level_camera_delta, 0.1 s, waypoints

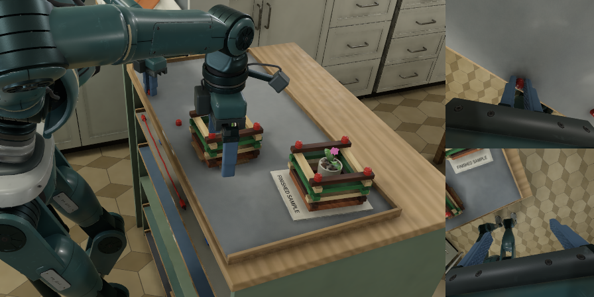R 21 490 642, 0 100 0, 19 0 -98, 110. L -182 755 1258, 0 100 0, 68 0 -73, 16. Base. Camera 781, 3 61 79, 100 -5 0

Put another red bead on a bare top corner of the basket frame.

L501498500500499500484 B500500500
